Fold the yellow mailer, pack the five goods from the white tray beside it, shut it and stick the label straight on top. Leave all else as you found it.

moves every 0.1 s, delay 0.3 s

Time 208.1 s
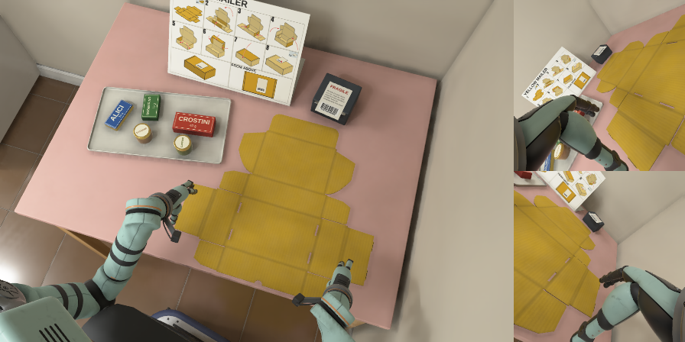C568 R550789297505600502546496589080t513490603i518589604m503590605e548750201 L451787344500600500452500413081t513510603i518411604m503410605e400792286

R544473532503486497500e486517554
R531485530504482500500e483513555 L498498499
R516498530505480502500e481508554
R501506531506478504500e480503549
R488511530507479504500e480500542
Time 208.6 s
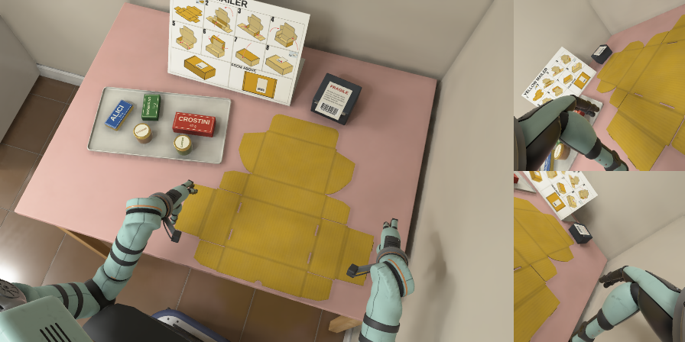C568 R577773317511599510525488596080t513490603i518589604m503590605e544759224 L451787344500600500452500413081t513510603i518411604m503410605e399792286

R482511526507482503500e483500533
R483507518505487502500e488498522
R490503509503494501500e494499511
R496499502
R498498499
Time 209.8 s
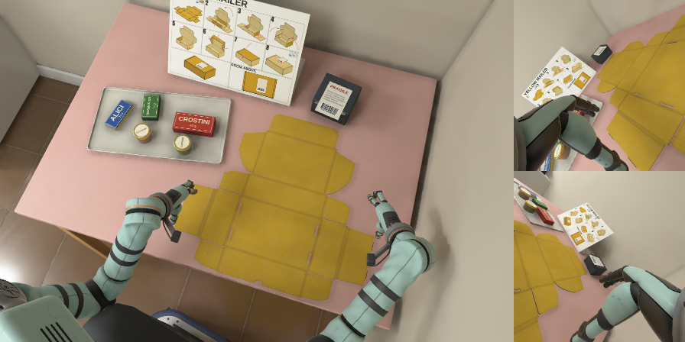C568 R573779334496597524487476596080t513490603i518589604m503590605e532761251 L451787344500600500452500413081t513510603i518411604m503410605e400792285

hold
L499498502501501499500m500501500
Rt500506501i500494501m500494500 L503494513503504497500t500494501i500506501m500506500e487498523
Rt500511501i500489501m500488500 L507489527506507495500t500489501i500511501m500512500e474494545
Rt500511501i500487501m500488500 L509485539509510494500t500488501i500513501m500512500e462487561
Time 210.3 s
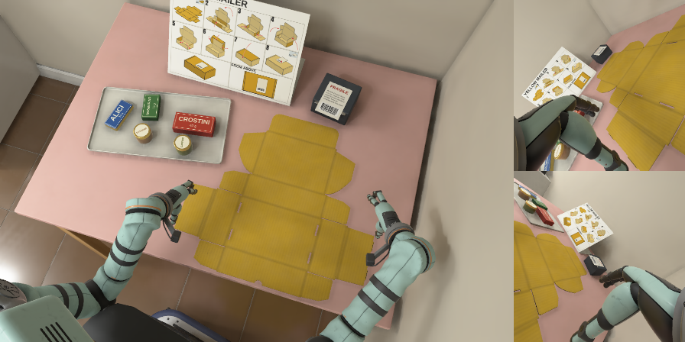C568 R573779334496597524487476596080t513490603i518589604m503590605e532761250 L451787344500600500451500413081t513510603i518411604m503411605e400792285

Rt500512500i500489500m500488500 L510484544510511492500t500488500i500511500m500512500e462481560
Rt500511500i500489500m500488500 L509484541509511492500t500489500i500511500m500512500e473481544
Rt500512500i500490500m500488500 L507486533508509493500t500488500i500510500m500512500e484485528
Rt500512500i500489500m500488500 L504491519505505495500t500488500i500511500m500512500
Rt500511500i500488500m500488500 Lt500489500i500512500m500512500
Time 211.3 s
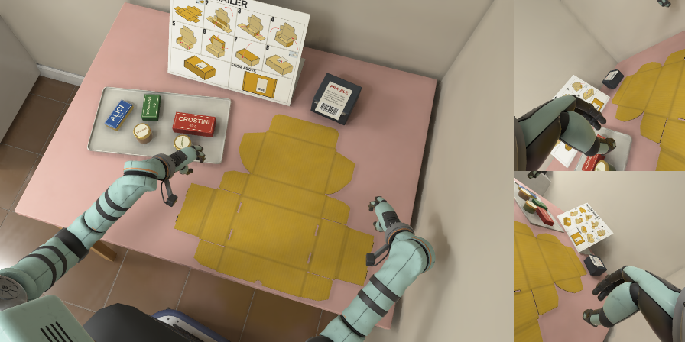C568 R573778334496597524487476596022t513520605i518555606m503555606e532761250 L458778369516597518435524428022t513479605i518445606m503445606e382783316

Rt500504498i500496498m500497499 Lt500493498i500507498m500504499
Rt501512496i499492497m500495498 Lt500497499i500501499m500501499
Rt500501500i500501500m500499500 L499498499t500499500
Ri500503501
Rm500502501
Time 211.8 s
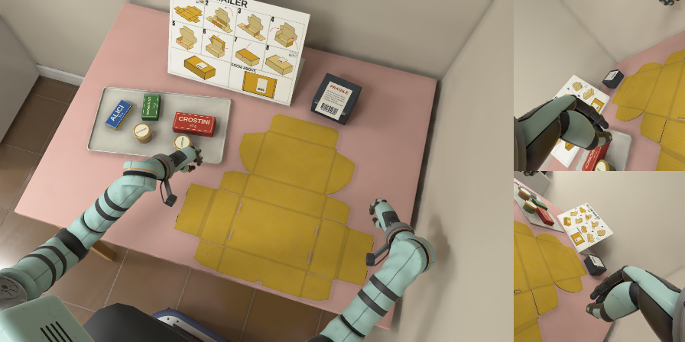C568 R573778334496597524487476596004t513530604i518546605m503548605e532761250 L458778369517597518435524428003t513469604i518454605m503452605e382783316

R499501499 L499501499
R499509499e506507497 L499509499e503510500
R499518499499500500500e510517494 L499518500e505521500
R500525500e511524494 L500524500500500501500e506528500
R500525501e511524493 L500525501e505528499
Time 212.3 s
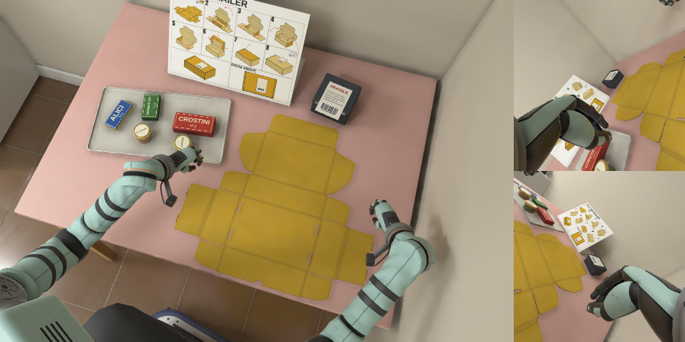C568 R573779334496597524487476596005t513530604i517548605m503548605e532761250 L458779369517597518435524428005t513469605i518452605m503452605e382783315

R499521499e510523493 L499522500500500500500e505527500
R498517498e511522494 L499518498e506526500
R498514498e512519493 L499514498e508525501
R499507499e514515493 L498508499e511524503
R499499499501499500500e512505495 L498501499501500500500e509514502
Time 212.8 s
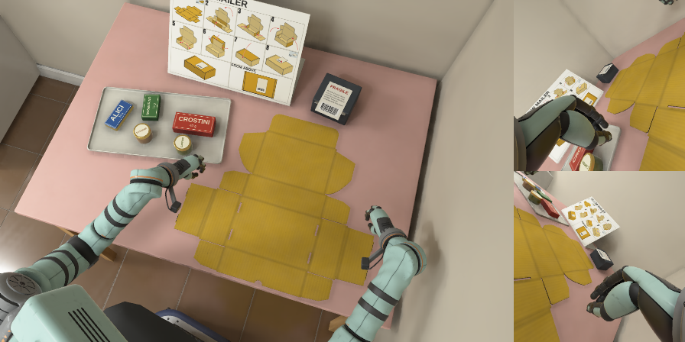C568 R573794334497597523487477596005t513530604i517548605m503548605e538774246 L458793369516597517435523428005t513469605i518452605m503452605e384797314

Re505499498 L499497500
R498495499501500500500
hold
hold
R502509507 L502509507
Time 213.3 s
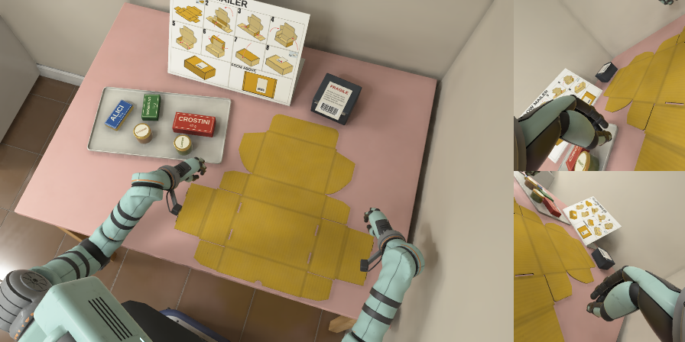C568 R573796334497597524486476596005t513530604i517548605m503548605e544780242 L458796369516597518435524428005t513469605i518452605m503452605e388807315

R504517514 L504517514
R504518516 L504520517
R503516515 L504518515500500499500
R501509508 L502510508
hold
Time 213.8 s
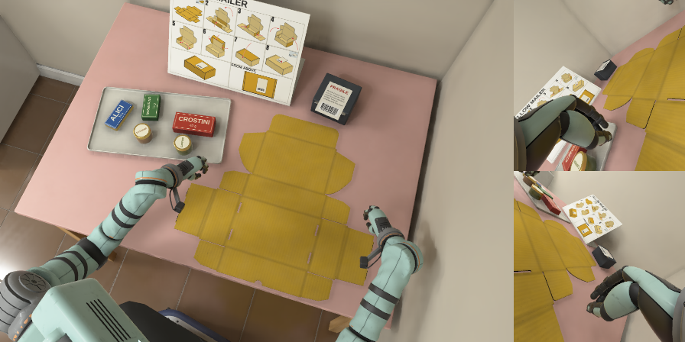C568 R574801338496597524487476596005t513530604i517548605m503548605e542780245 L459801373516597518435524428005t513469605i518452605m503452605e387806316

R499498498
hold
L499499500
R499499500
hold
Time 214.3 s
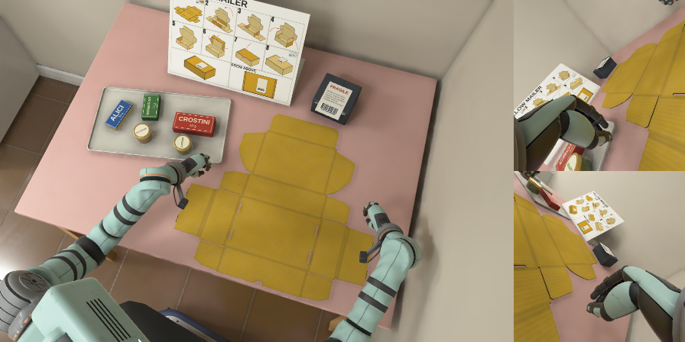C568 R575805341496597524487476596005t513530604i517548605m503548605e541779250 L460805376516597518435524428005t513469605i518452605m503452605e386806316

L499498500
hold
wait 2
R498508499 L499509499
R498518499 L499520499
R498522499 L499523499
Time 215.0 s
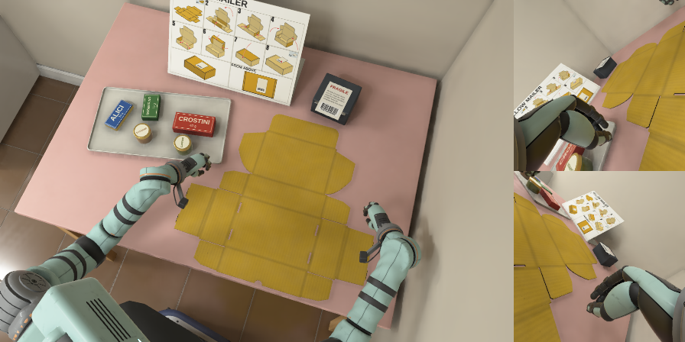C568 R575805341496597524487476596005t513530604i517548605m503548605e541779250 L460805377516597518435524428005t513469605i518452605m503452605e386806317

R499522499 L499522499
R499520499 L499520499
R498516499 L499517499
R498508499 L499509499
R499501499
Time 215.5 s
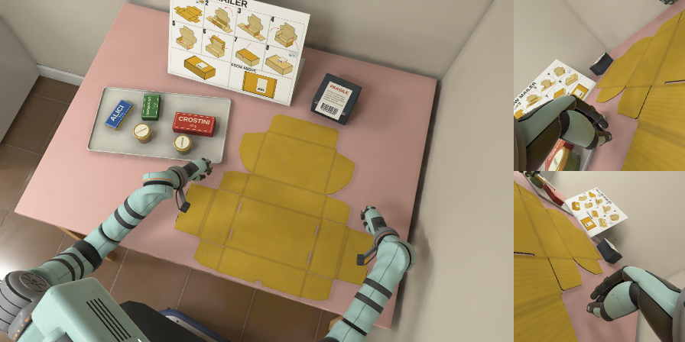C568 R575815341496597524487476596005t513530604i517548605m503548605e539781250 L461815377516597518435524428005t513469605i518452605m503452605e383808314

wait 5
L499498499
hold
hold
hold
L499499500
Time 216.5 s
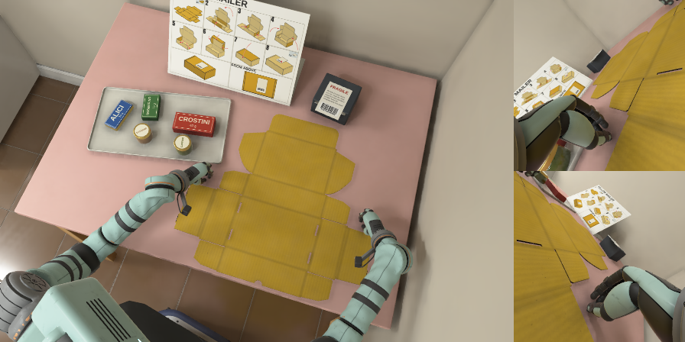C568 R575820341496597524487476596005t513530604i517548605m503548605e538783251 L460820376516597518435524428004t513469605i518452605m503452605e381809312

R499499499
L499499499
L499500499
R498498500
R498499499 L499500498t500501500
R496499492500499500500 L497500491
R494500485 L494500483499499500500
R493501481500498500500 L493501479
R493501481 L493502479500499500500t500504501
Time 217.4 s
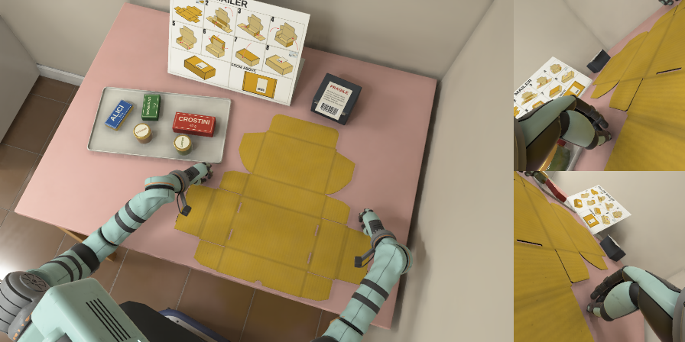C568 R575820341496597524487476596005t513530604i517548605m503548605e537783251 L460820376516597518435524428003t512468604i518452605m503452605e381809312

R493502482500498500500 L493502479500498500500
R493503482500497500500 L493503479500498500500t500507502
R493503481t500496501 L494503479500498500500t501508502
R494503482499498501500t501494502 L494504479t501510503
R496503489t501492503 L493504478500499501500t501512503
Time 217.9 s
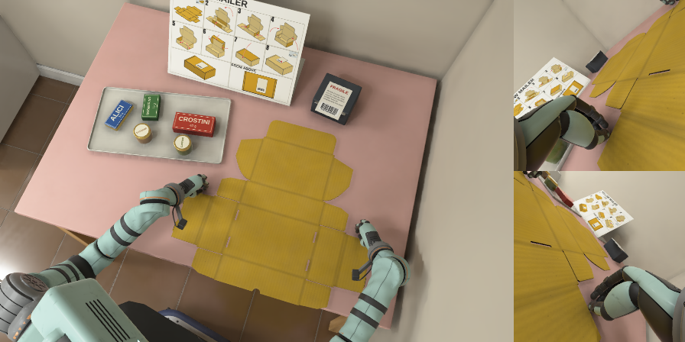C568 R572820333496597524484475596002t512533604i517548605m503548605e538788241 L457821366516597518437524426000t512465603i518452605m503452605e379813304

Rt501490503 L494504480499499500500t501514504
Rt501489503 L496504488499499500500t501516504
Rt501487503 Lt501518505
Rt501486503 Lt501519505
Rt502486503 Lt501521505
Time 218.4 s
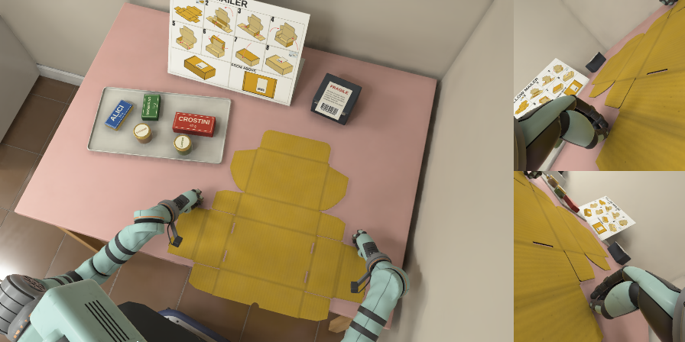C568 R569821326495597524481475595000t512536603i517548605m503548605e538791235 L454821355516597519439525425000t513462602i518452605m503452605e376816294

R500501498t502482503i500503500m500503500 L499502499t501526504i500496500m500496500
R500493499t502475503i500508500m500508500 L499494500500500501500t501535503i500491500m500491500e498498509
R500483499499500499500t502468501i500513500m500513500 L499483501t501542500i500486500m500486500e498495518
R500471497t501468497i500517500m500515500 L498472498500500501500t501542496i500483501m500484501e499492523
R498464494t499482497i500518500m500517500 L497464494t500522495i500482500m500482500e505493520
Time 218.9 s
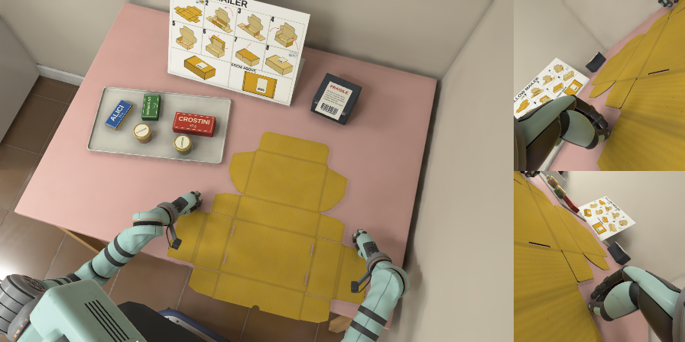C568 R569820326495597524481476595007t514530604i517550605m503550605e538790235 L454820354516597518439524424005t514468603i518450605m503450605e376816293

R496466492t498493499i500518500m500518500 L496465492t501503499i500482500m500482500e508494517
R497473492t499496501i500518500m500519500 L497471492t501497502i500482500m500482500e507494516
R498484495t500493500i500514500m500518500 L498483495t500501501m500483500e505495511
R499494498t500493499i500509499 Lt500503500i500491498m500489500e502498504
Rt499496499i500505499 Lt498502500
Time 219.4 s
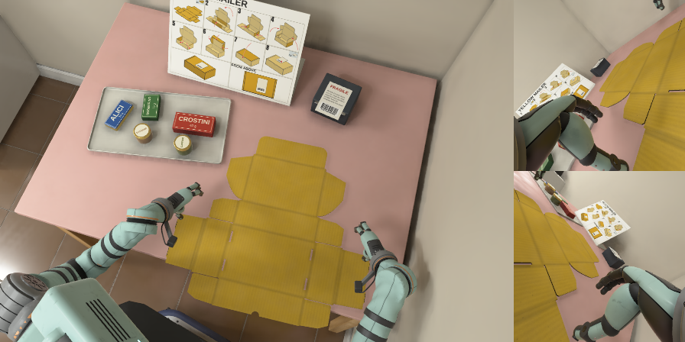C568 R569805324496597523481477595066t513497604i518576606m503575606e542786231 L453805352515597519439524424072t515509603i518423606m503424605e377813302

L499499500t498501500
hold
B499501499
B495507495
B488518487
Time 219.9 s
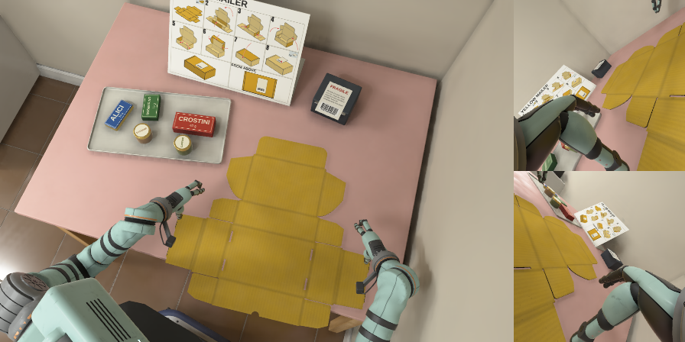C568 R569803323496597523481477595080t513489603i518588605m503589606e543785230 L453803351515597518439524424081t514511603i518414605m503410605e378812305

B481530477
B474540470
B470546466
B470548465
B471545466
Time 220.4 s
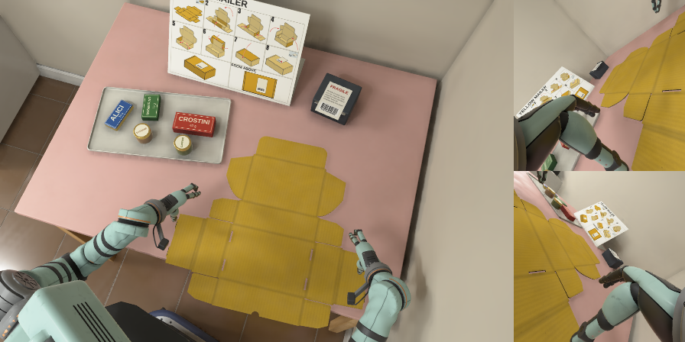C568 R563804314496597523486476596080t513489603i518588605m503589606e534785224 L448803349515597518435523428081t513511603i518414605m503410605e372812306

B475539470
B481529478
B489517488
hold
R503501499
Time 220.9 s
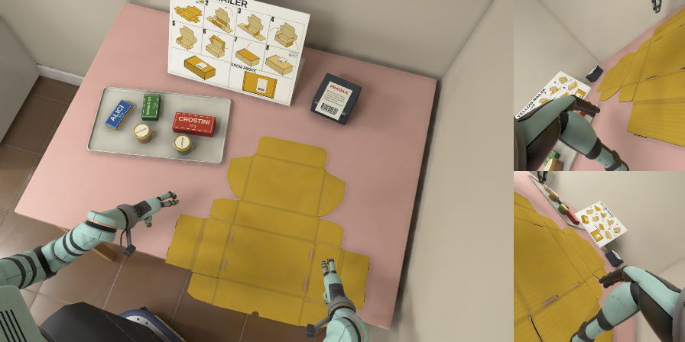C568 R543803296500597523497477597080t513489603i518588605m503589606e504785210 L433803344518597516427524436081t513511603i518414605m503410605e354812311

hold
hold
hold
hold
hold
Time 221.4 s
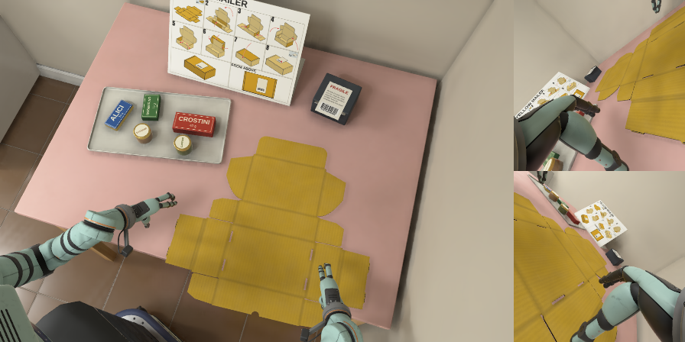C568 R542804294500597523499477597080t513489603i518588605m503589606e498785208 L432803343517597515426523437081t513511603i518414605m503410605e350812312

hold
hold
hold
R488496492504503499500 L511498497499502501500
R476495485508506499500 L526499494499504502500
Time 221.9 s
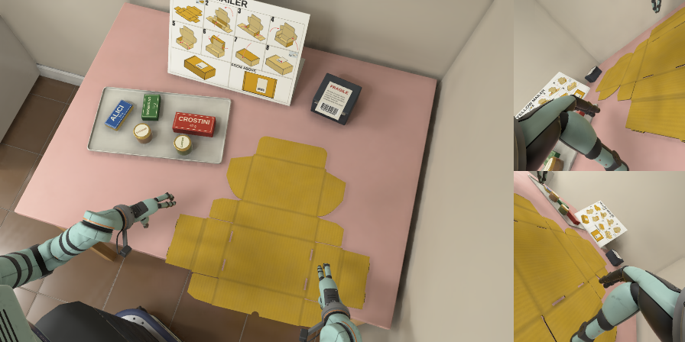C568 R541803294500597523499477597080t513489603i518588605m503589606e498785208 L432803343518597515426523437081t513511603i518414605m503410605e350812312

R469495479511508499500 L537498490499506502500e526487520
R464495476514509499500 L543498489498508503500e528481526
R461494475514510499500 L545499490498508503500e531477527
R462496476513510499500e453530471 L546498490498508503500e533476523
R471505482511507499500 L546498490498508503500e533472522
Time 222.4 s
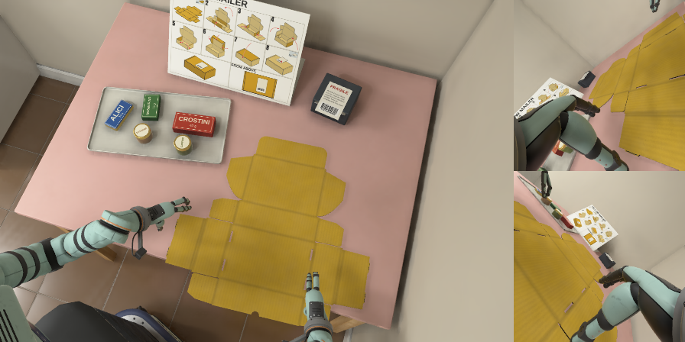C568 R531802287505593536508464593080t513489603i518588605m503589606e492792196 L445803340515598513421520442081t513511603i518414605m503410605e358809315

R482512489507504500500 L547498490497508503500e534470518
R491510495503502500500 L547499490497508502500e534466518
R497503498 L547499489498508502500e534461517
L546498490498508503500e535457512
L545497490497508502500e538459501
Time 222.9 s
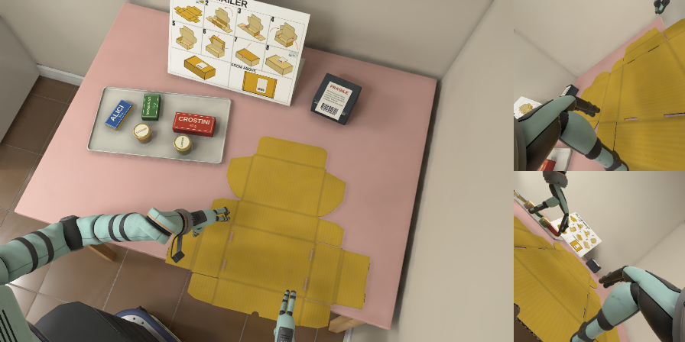C568 R517804278512585551519447583080t513489603i518588605m503589606e469805183 L470803334509599507412511454081t513511603i518414605m503410605e377795327

L545498490497508502500e539465488
L543500490498507502500e539468478
L531507492499505501500
L517513495499503500500
L506510499
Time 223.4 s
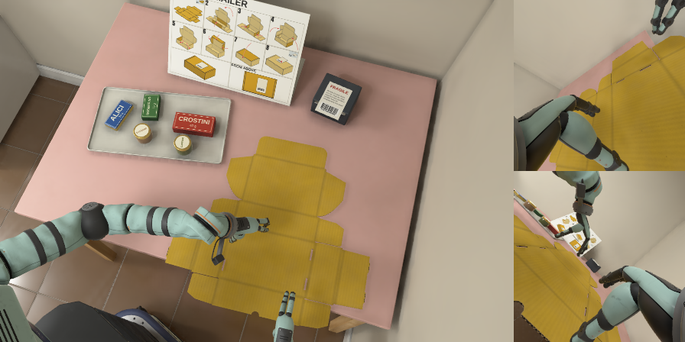C568 R516804278512585551519447583080t513489603i518588605m503589606e468806182 L496804329502600502406503467081t513511603i518413605m503410605e398774329

L501502500500501498500
hold
hold
R498505498506500499500 L498510500500500500500
R497511496512500498500 L498523500
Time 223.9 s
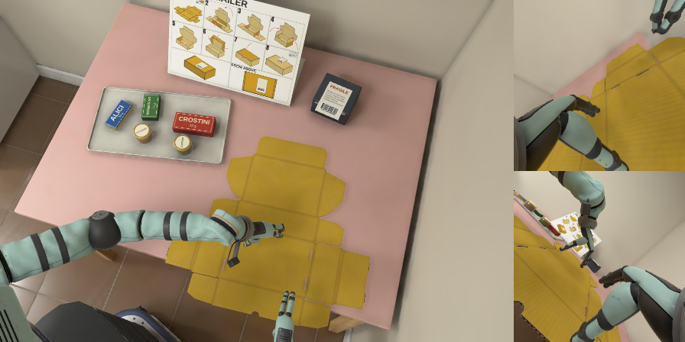C568 R516804278512585551519447583080t513489603i518588605m503589606e468806182 L503809327502600500404502471081t513511603i518413605m503410605e406768322

R497517494516500496500 L498526499
R497522494517500496500 L498522500
R497524495515501496500 L498512500e502499497
R498522496513501497500 L498503500
R499513497508500498500
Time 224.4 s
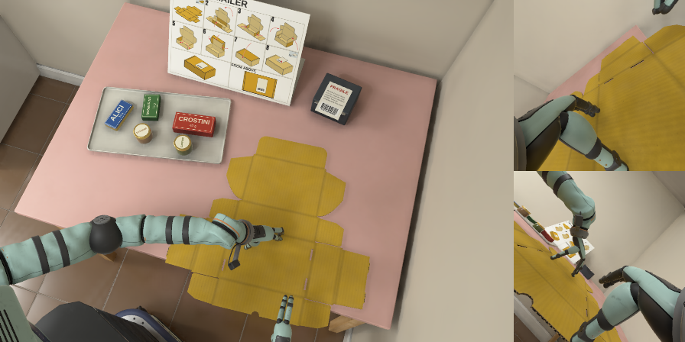C568 R516810277515573566516432571080t513489603i518588605m503589606e459810181 L503818327502600500404502471081t513511603i518413605m503410605e406771320

hold
hold
hold
hold
L498502500
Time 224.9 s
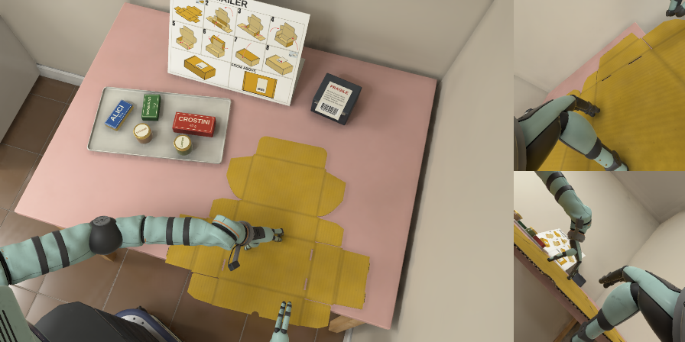C568 R516818276518561577514421560080t513489603i518588605m503589606e448814185 L503820327502600501404503471081t513511603i518413605m503410605e406771319

L498504500t499499500
hold
L498505500
hold
L498506500
hold
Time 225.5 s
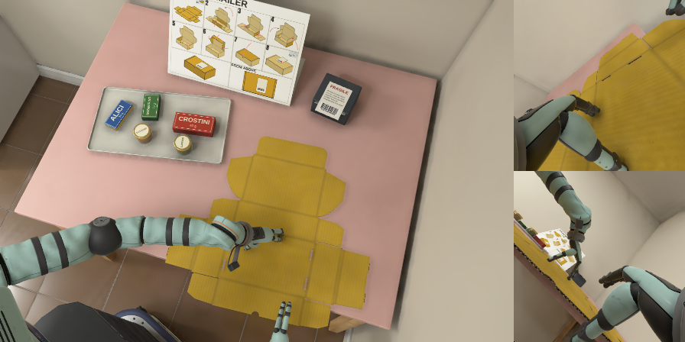C568 R515818276518561577514421560080t513489603i518588605m503589606e449814185 L503821327503600501404503471081t513511603i518413605m503410605e406771319

Lt500498501
R500499501 Lm501501502
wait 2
R501498507 Lm502500501
R502497513 Lt501497500
R502497515
R501496515
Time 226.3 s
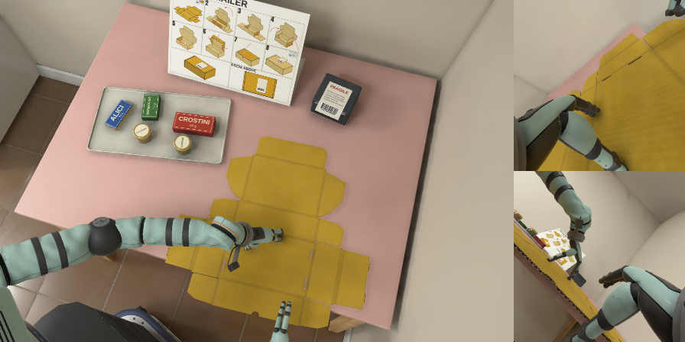C568 R515818276518561577514421560080t513489603i518588605m503589606e449814185 L503820327504600501404504471081t512511603i518413605m503410605e406771319

R501491510 Lt501496501
R501486505
R501482505497500500500 Lt500496501
R501480508493500501500t500504502e518494495 Lt501495501m501501501
R502479512489500503500t501506502 Lt501494502
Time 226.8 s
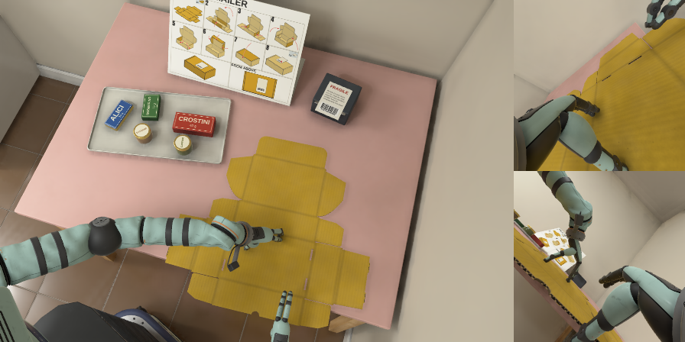C568 R516816282518562577514421560080t512487602i518588605m503589606e452814189 L503820327503600501404503471081t513511602i518413605m504410605e406771319

R502479517486500504500t501508503 Lt501493502m502502502
R504481521483500504500t501511504 Lt501492502
R505484524482500504500t502512505
R506487527484500504500t502512504
R507490529486501503500t502511504 Lt501494501m502503501
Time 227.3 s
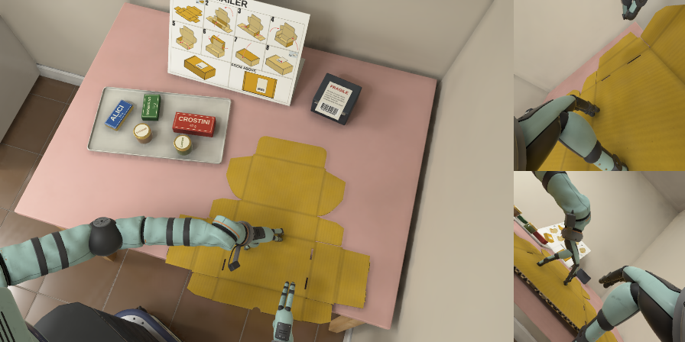C568 R517807287515573566517432571080t512483600i518588605m503589606e464810188 L503820327502600501404502471081t513511603i518412605m503410605e407770319

R507494530489501502500t502510503 Lt500496501
R507498530492500502500 Lt500497500
R506503527494500501500t502507502e509493530 Lm502504501
R505505525495500501500t502507502
R504507521
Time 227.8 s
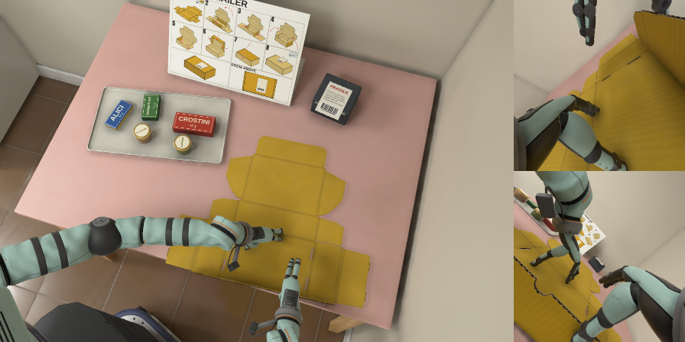C568 R520802300510590543520456587080t512491604i518588605m503589606e482802202 L503820327503600501404503471081t513509603i518412605m503409605e406771319

R503507515t501506502 Lt500495501
R501504509 Lm502504501
Lt500495501m502505501
hold
Lm503505501
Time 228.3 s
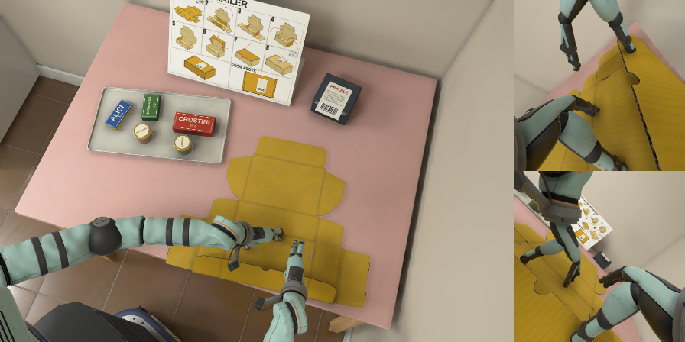C568 R523805311508593536521463590080t514490603i518588605m503589606e485799214 L503820327503600501404503471081t513510603i518412605m503409605e406771319

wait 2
Lm502506502
hold
Rt500506501
hold
Rt500505501 Lm502507502
hold
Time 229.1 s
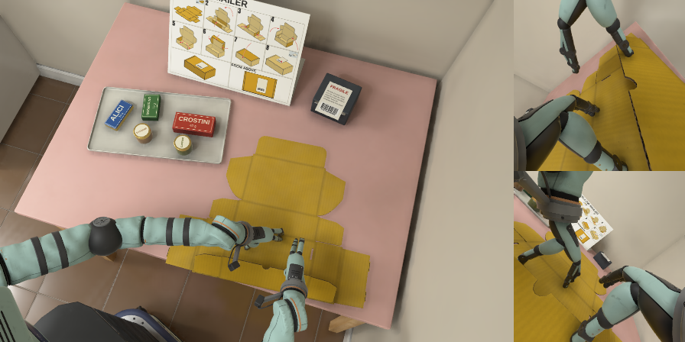C568 R523805312509593536521463590080t513490604i518588605m503589606e485799215 L503820327503600501404503471081t513510603i518412605m503409605e406770319

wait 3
Lm502508502
Lt499495501
Rt500504502
hold
hold
Lm503508502
R500500500 Lm503509502
R498497493499500500500
R496493484498500500500 L498506499
R495495478496500501500
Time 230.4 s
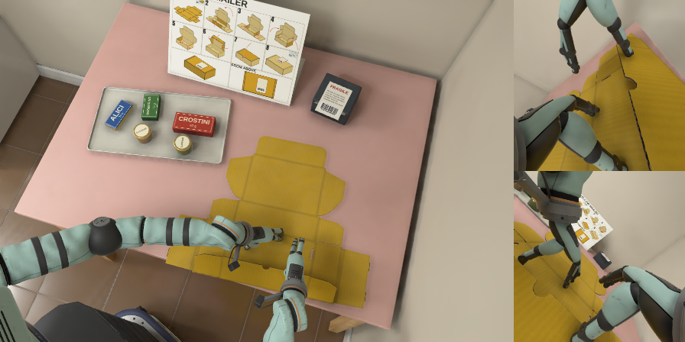C568 R523805312509593537521462590080t513490603i518588605m503589606e485799215 L503820327503600501404503471081t513510603i518412605m503409605e406770319

R494499475494500502500t500501500 Lm502509502
R494503476493500502500
R495507477492500502500t500499499e501500485
R496506484494500502500
Rt500497500 Lm502510502
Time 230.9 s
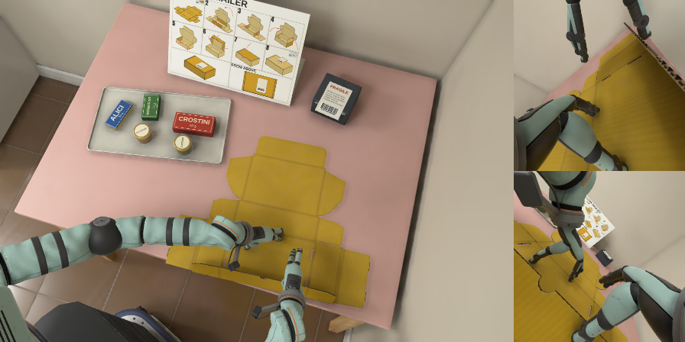C568 R521804303508595531522468592080t513493604i518588605m503589606e486799208 L503820327503600501404503471081t513510603i518412605m504410605e406771319

Rt500497500
L498506499
hold
Lt498495501
R500500500
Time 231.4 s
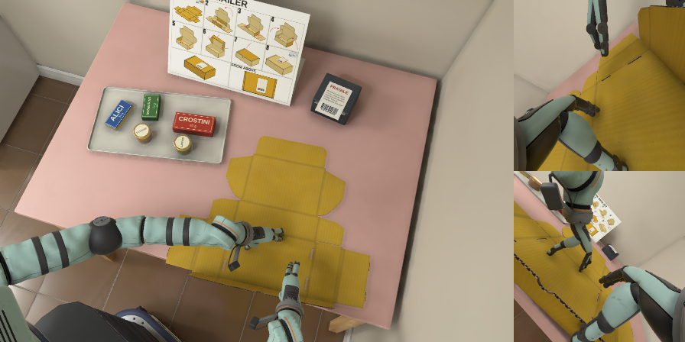C568 R520806297506597524522476594080t513490603i518588605m503589606e486798203 L504820327503600501404503471081t513510603i518412605m503410605e406771319

R501501501
hold
Rt500502501
hold
hold
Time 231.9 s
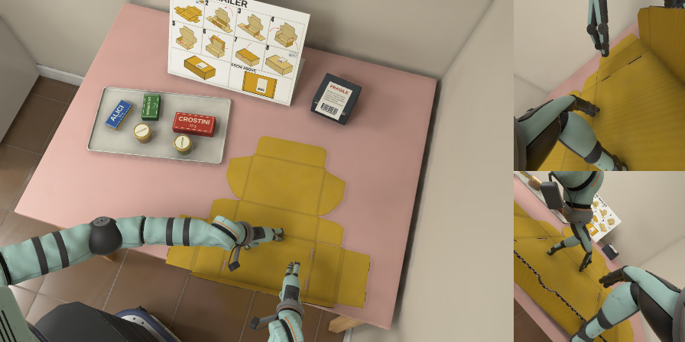C568 R520806296505597524522476594080t513488603i518588605m503589606e486798203 L504820327503600501404503471081t513510603i518412605m503410605e406771319

hold
hold
hold
hold
Lm503510502
hold
hold
hold
hold
Rt499500500
Rt500499500 Lt499495501
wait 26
Lt498495501
hold
hold
hold
Rt500509502i500495501m500496500 L498492499
Rt500515502i500490501m500490500 L497478499
Rt500507501i500489500m500489499 L494465500t500501500m500501500
R497498499t500498500m500489500 L487461501500501499500t501504500m498493499
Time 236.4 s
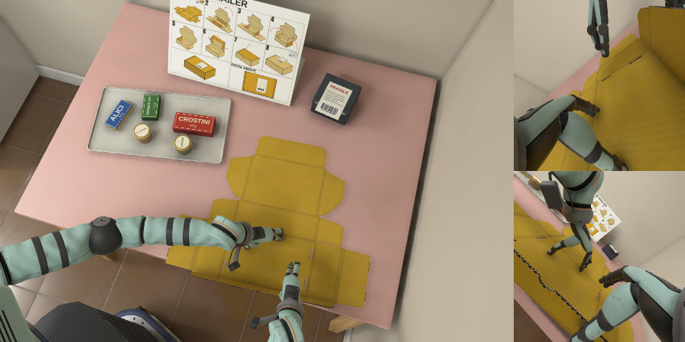C568 R520806297505597524522476594080t513489603i518588605m503589606e486798203 L504820327503600501405503470081t512509603i518412605m504412606e406771319

R491499498501500499500i500493499m500488500 L471471504500501498500m498492499
R485501497503500499500i500489500m500488500 L456485507499501497500t501502500m498494499
R483503497503500499500i500488500m500488500 L449493508499501496500m499497499e454523529
R483503497503499499500i500488500m500489500 L447495508499501496500
R483503496503499499500t500510501i500497499m500498499 L448496508499501497500
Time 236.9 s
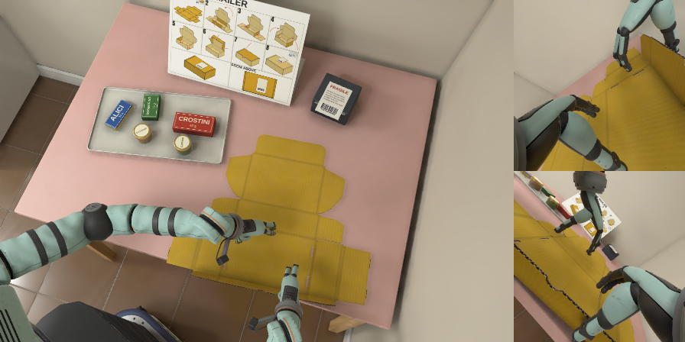C568 R518807296506597525522475594065t513494605i517572605m503572606e486799203 L495805328505600501404505472081t512510603i518412605m504412606e400772328

R484503496503500500500t500501500i500498500m500498500 L448496508499501497500
R485503497502500500500t500505499i500498500m500497500 L448495507499500497500
R484502498502500500500t500507499 L448496507499500497500
R485501498t500509499 L448496508500501497500
R486500499501499499500t500511500 L448496508500501496500
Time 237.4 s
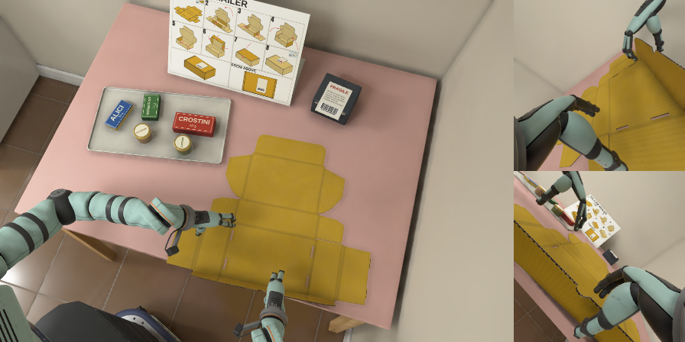C568 R510809295507595530521469593050t513499605i517561605m503562605e479804198 L468803333513599500405513473081t512510603i518412605m504410605e373783341

R486500499t500512500 L449495508499501496500
R486500499500500500500t500512500 L450495508499501497500
R487500499t501513498i500491498m500495499 L456496506500501498500
R488500499t500501500i501500500m500501500 L465497504500501498500
R488499499t500503500i500499500m500499500e492505502 L480498503
